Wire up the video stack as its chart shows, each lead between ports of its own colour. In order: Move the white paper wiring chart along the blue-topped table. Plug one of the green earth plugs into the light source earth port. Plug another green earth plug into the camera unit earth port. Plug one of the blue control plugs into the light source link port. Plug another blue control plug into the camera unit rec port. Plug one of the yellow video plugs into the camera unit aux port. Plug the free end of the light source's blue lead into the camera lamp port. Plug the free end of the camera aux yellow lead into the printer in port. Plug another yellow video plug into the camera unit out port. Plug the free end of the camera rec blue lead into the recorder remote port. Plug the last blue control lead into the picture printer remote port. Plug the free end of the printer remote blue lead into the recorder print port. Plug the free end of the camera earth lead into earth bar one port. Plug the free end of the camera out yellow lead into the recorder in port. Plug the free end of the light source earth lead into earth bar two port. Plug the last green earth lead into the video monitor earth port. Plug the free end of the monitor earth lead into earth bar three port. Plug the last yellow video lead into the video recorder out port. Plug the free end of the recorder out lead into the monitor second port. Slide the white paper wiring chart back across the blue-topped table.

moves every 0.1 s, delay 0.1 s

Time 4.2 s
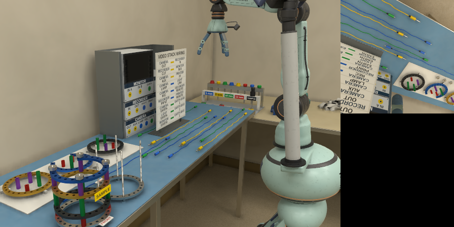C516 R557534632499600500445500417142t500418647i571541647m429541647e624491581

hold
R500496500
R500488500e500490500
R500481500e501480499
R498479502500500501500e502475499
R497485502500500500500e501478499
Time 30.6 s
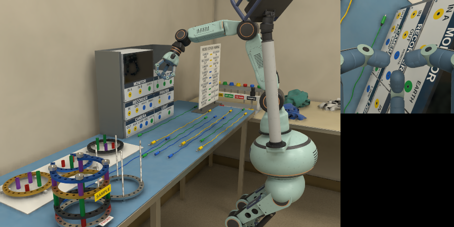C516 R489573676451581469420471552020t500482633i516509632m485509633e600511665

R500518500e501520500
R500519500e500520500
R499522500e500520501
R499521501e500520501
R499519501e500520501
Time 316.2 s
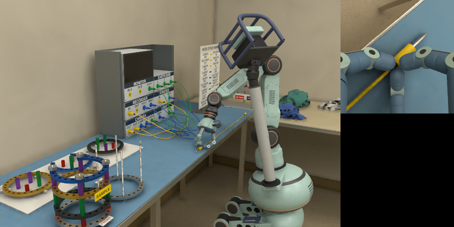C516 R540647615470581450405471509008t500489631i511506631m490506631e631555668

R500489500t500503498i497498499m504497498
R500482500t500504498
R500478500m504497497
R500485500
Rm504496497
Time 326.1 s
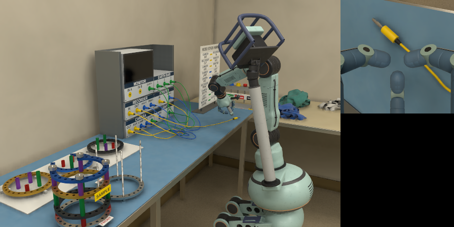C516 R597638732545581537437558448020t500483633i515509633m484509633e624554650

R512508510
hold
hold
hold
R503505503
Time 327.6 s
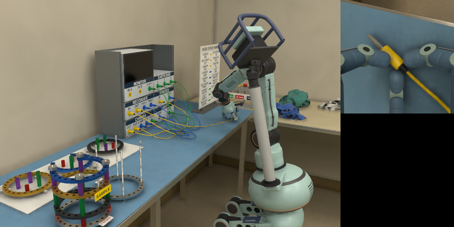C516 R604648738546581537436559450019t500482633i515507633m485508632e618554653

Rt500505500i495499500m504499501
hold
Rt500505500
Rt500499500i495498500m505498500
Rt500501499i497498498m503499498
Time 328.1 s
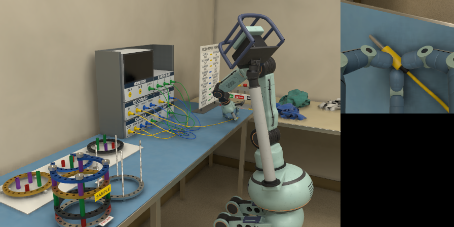C516 R604648738546581537436559450013t500485633i512507633m487507633e618554653

Rt500504497i495497496m505498496
hold
R501501501t500503499
R501500501
R501499500
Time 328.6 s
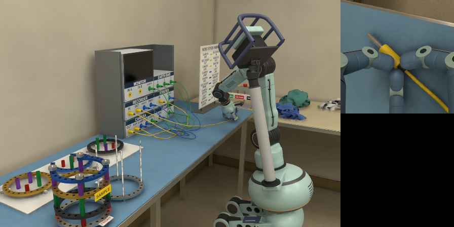C516 R604648738546581537436559450009t500487631i511506632m488506632e618554653

hold
R500498500i496499498m504499498
R500497500t500501500i495498497m504498498
R500494500t500502500m505498498
R500489500t500503499i494498496m506498497
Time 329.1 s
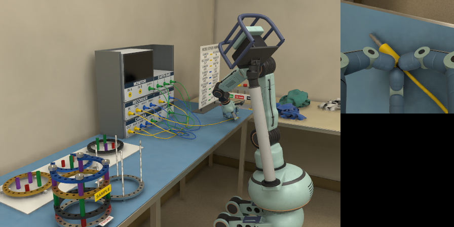C516 R604647738546581536437559450007t500488631i509505631m489505631e618554653

R500482500t500504499i493498496m507497496
R500478500t500504498i493496496m508497496
R500485500m508497495
Rt500502499i492497496
R500500501m508497495
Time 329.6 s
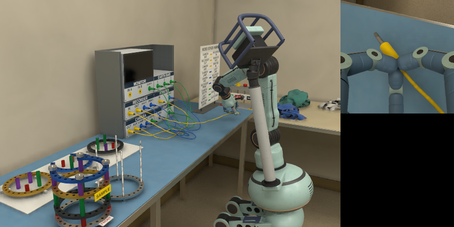C516 R604639737546581536436559450003t500492630i509503631m491503632e621554649

Rt500502499i492497495
R500500500
hold
hold
hold
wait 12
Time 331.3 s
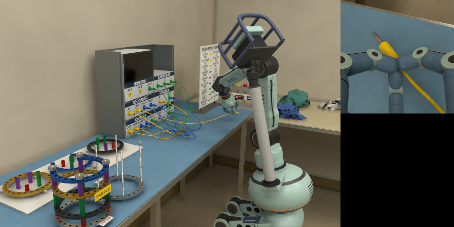C516 R604639738546581536437559450002t500492629i508503632m491503632e620554649

hold
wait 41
R488494494502493501500t500504499i490496493m510496493
R473486488504484501500t500506497i487494490m513494490
R460479481506477503500t500507496i486493489m514494489
R451475478507473504500
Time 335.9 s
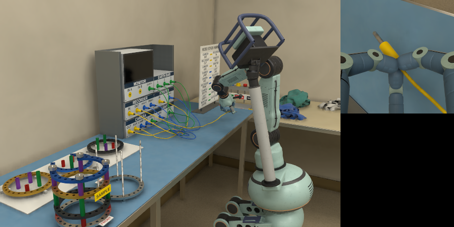C516 R596635734539579547445561443002t500493629i508504632m491503632e625554647

R447473476508471505500
R444472475508470506500
R444472475507472507500
R443472475507474507500
R444472476507477506500
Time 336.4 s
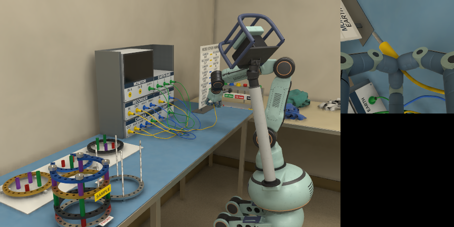C516 R565619721499573569473566430002t500493629i508504632m491504632e645555650

R443472476506478506500
R442472475506479505500
R443473474507480504500
R442473473507481504500
R443474472506481503500
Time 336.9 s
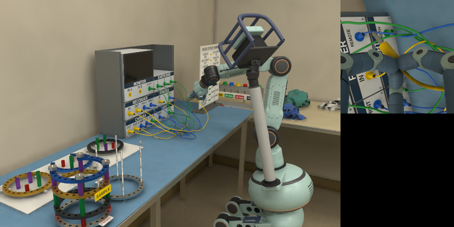C516 R534604707466562571494573432002t500493629i508504632m491504632e642555663

R446477471506482501500
R446477469506482499500
R447480465505480496500
R451483462505478494500
R454486458505475491500
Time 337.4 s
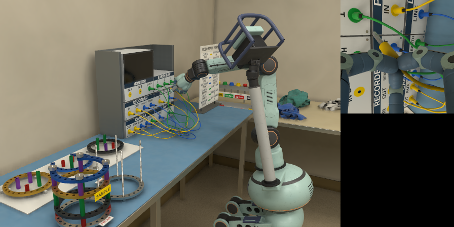C516 R504591689445557561519579442002t500493629i508504632m491504632e626555667

R455490457505472488500
R455498467505474489500
R456505479505479493500
R463510493503487496500
R475512504501494499500
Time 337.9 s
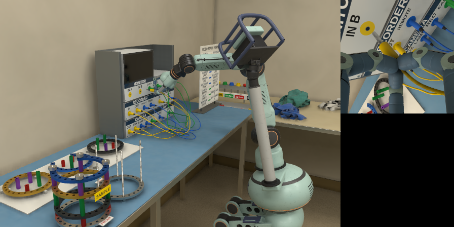C516 R480589671434564540554577466002t500493629i508504632m491504632e608557663

R487508506
hold
R500501500
hold
hold
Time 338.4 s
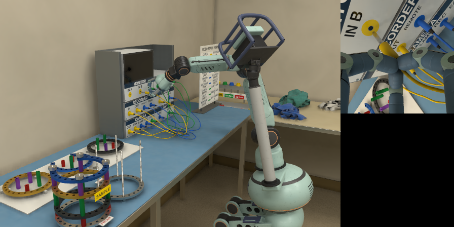C516 R475592672433564538555577468002t500493629i508504632m491504632e603558662

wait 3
R500498502
R500496504500500499500
R499497503
R497499502
R495502501
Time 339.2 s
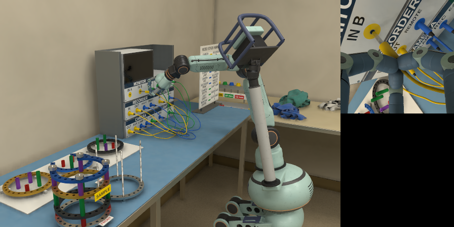C516 R475591673433564538555577468002t500493629i508504632m491504632e602558662

R494504500
R494502502
R495499504
R497499503
hold
